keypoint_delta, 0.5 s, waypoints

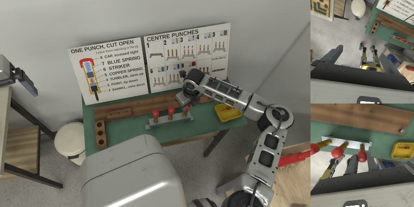R 136 868 441, 0 100 0, 83 0 55, 26. L -367 484 269, 0 100 0, 95 0 31, 110. Base. Camera 1024, 0 89 46, 100 0 0

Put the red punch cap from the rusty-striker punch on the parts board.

R500445501521500514479500485 L500500500 B500500500
